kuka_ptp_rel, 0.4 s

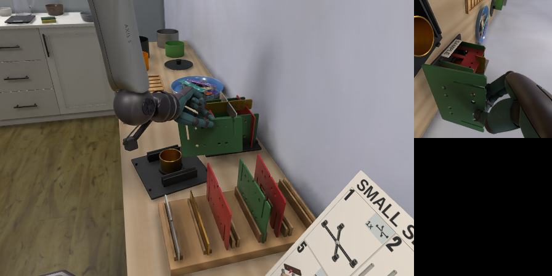R joints 6 65 -10 108 -48 -68 -57, 596 1 169, 85 -10 -51, 13 99 2, 0, tips 16 40 123, 24 53 125, 6 52 125, -10 43 56, -22 42 51. Torso joints 868. Camera 365 -628 553, 28 79 -54, 95 -32 3

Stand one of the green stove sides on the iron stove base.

PTP_REL {A1 3.37, A2 3.29, A3 -4.99, A4 0.49, A5 -16.20, A6 -9.01, A7 -3.70}
GRIP(0.6)
SET_thumb({thumb_x -1.4, thumb_y 0.0, thumb_z 0.7})
SET_index({index_x 0.0, index_y 0.5, index_z 0.9})
